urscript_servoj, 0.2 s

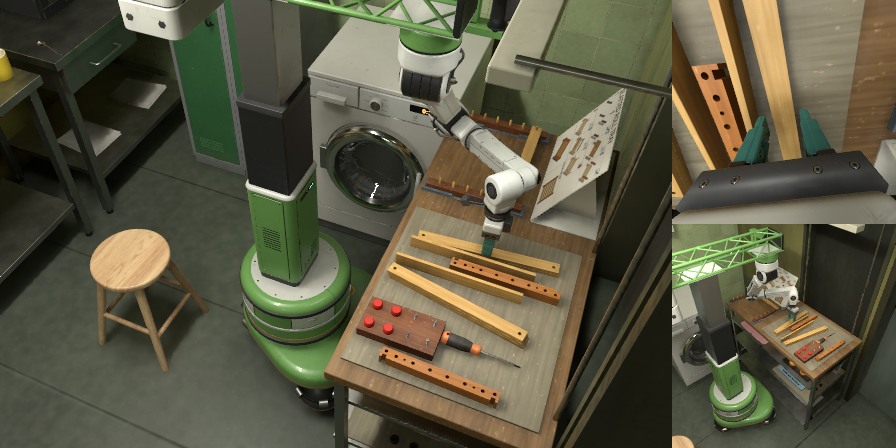R joints -93 43 121 126 -36 -99 -47, 565 -12 916, 0 1 -100, -8 100 1, 44. Torso joints 605. Base. Camera 673 -1288 2311, -28 62 -73, 91 40 -1
servoj([-1.6300, 0.7451, 2.1066, 2.2000, -0.6286, -1.7293, -0.8125])
rq_move(136)
set_torso([0.605])
set_base([0.000, 0.000, 0.0000])

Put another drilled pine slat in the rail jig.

servoj([-1.6334, 0.7459, 2.1217, 2.1824, -0.6207, -1.7042, -0.8065])
set_base([0.000, 0.000, -0.0003])
